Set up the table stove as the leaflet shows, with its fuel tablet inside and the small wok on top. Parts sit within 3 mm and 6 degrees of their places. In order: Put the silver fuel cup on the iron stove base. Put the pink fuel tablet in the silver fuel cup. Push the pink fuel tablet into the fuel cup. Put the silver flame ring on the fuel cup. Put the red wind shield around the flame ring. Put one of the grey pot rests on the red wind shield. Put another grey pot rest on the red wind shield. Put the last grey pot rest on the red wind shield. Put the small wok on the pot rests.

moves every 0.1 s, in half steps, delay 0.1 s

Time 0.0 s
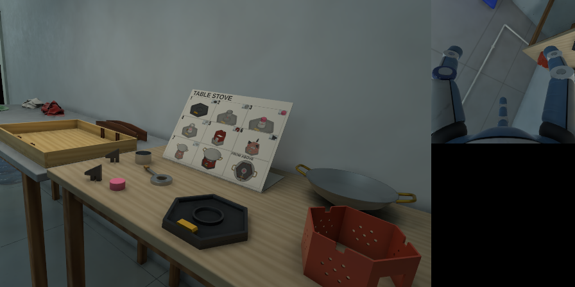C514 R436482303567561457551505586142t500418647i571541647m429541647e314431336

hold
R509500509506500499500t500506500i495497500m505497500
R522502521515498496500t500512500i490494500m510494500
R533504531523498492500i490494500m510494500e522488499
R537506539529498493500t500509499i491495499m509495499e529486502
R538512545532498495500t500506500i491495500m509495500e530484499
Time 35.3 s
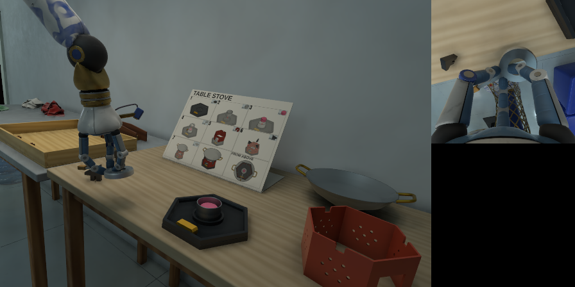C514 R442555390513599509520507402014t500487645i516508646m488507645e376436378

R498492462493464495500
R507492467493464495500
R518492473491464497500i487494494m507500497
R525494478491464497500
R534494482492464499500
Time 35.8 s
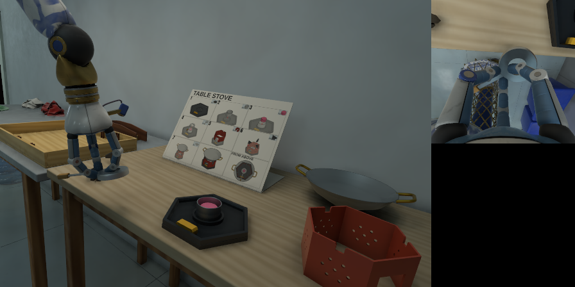C514 R443553380514599508553500415014t500487645i516508646m488507645e378432369

R544492487492464499500t501503499i486494493
R555494491492464501500
R564496494492464501500
R572498495492464503500t501503499
R583496497492464503500t501503499
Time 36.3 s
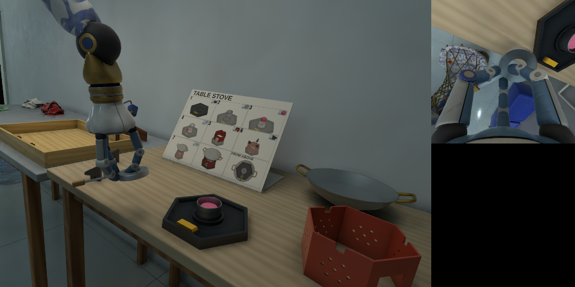C514 R456551376512599505579494439015t500486645i516508646m488508645e388435370

R593496499493464505500t501503499
R599498498493464507500t501503499
R603500496495464507500t501503498
R602500494497466505500t501503498
R594506493499470504500t501503498m508500497
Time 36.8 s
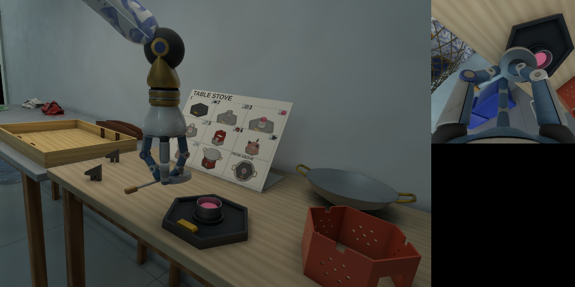C514 R482551375504600501595496470015t500486646i516508646m488508645e408450371

R578516494499474504500t501503499
R550532494498484502500t501503499
R522540499500492500500t501503499e525540502
R506526501t501503499
Rt501503499
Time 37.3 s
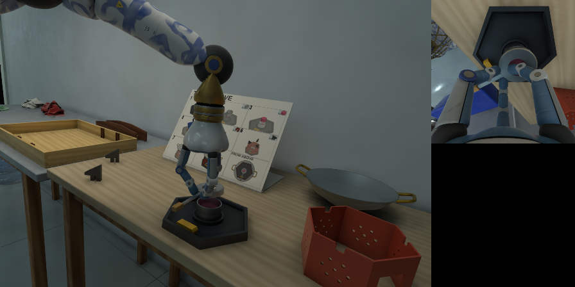C514 R499557374499600499599501490015t500486645i516508646m488508645e423467368

Rt501503499
Rt501503498
R500502500t501503498i486494492
R500514502499506504500t501503498
R501526504497510507500t501503499
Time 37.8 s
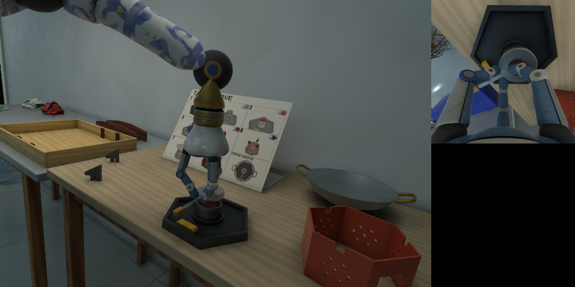C514 R499558374500600500599500490015t500486645i516508646m488508645e423467368

R501528504499506504500t501503499
R500522500t501503499
R500512500t501503499m508501497
Rt501503499
Rt501503499
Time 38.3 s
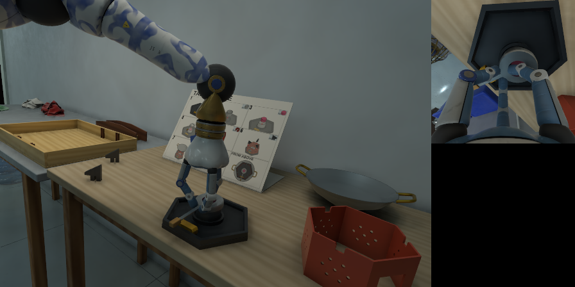C514 R499564374497600499599503485014t500486645i515509645m487507645e426472369

Rt501503499
R500500500t501503499
hold
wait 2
R500500500
hold
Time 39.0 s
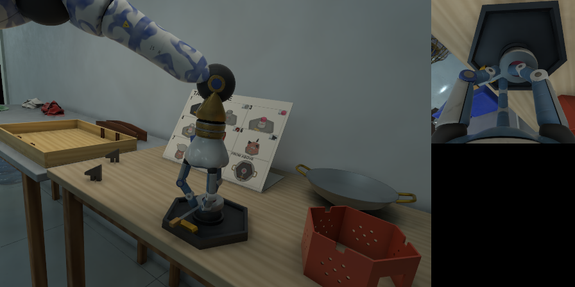C514 R499564374497600499599503485014t500486645i515509645m487507645e426472369

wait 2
Rt501503499i488493494m507499497
Rt500501499i494497497m504500498
Rt500499500i500501500m500501500
Ri501501500m499501500
Rt500498500i501501500m498501500
